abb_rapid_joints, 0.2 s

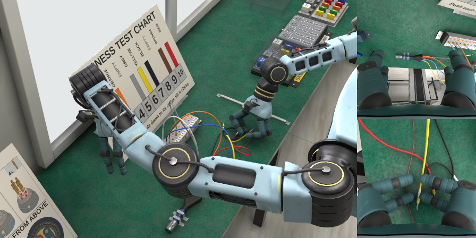R joints 25 64 -55 116 79 -54 45, 381 -161 6, 7 52 -85, 99 -14 0, 8, tips 19 -12 109, 19 12 109, -19 13 109, -19 -13 109. L joints 79 19 -65 45 82 -110 127, 560 182 172, -31 -14 -94, 21 -97 8, 112, tips 19 66 131, 19 -66 131, -19 -66 131, -19 66 131. Torso joints 653. Base. Camera 16 854 1121, 36 -61 -70, -85 -52 1
T_ROB_R: MoveAbsJ [25.4,64.4,-54.8,116.0,79.1,-53.7,45.2], vmax, fine, tool0;
T_ROB_R: g_MoveTo 8.3;
T_ROB_R: Set_thumb [18.6,-12.3,108.8];
T_ROB_R: Set_index [18.6,12.1,109.0];
T_ROB_R: Set_middle [-18.6,12.6,109.0];
T_ROB_R: Set_ring [-18.6,-12.7,109.0];
T_ROB_L: MoveAbsJ [79.0,19.4,-64.6,45.2,82.4,-110.5,126.9], vmax, fine, tool0;
T_ROB_L: g_MoveTo 111.7;
T_ROB_L: Set_thumb [18.6,66.1,131.1];
T_ROB_L: Set_index [18.6,-66.1,131.1];
T_ROB_L: Set_middle [-18.6,-66.1,131.0];
T_ROB_L: Set_ring [-18.6,66.1,131.1];
Set_torso [652.7];
Set_base [0.0,0.0,0.0];

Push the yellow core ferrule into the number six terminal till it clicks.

T_ROB_R: MoveAbsJ [26.3,63.5,-55.3,116.1,77.2,-55.7,46.4], vmax, fine, tool0;
T_ROB_R: g_MoveTo 8.1;
T_ROB_R: Set_index [18.6,11.6,109.2];
T_ROB_R: Set_middle [-18.6,12.6,109.2];
T_ROB_R: Set_ring [-18.6,-13.4,109.9];
Set_base [-0.1,-0.1,0.0];
